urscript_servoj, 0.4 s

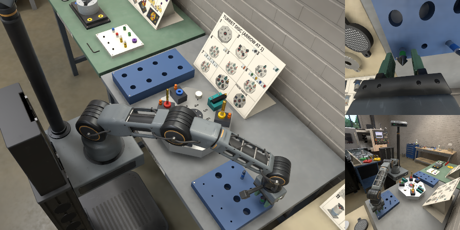R joints 50 64 47 0 68 -50, 461 -479 76, 0 0 -100, 0 100 0, 40. Torso joints 527. Base. Camera -91 -718 1153, 34 52 -78, 85 -52 2
servoj([0.8738, 1.1250, 0.8207, -0.0002, 1.1918, -0.8700])
rq_move(146)
set_torso([0.527])
set_base([0.000, 0.000, 0.0000])

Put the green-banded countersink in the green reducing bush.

rq_move(254)
set_base([0.000, 0.000, -0.0003])
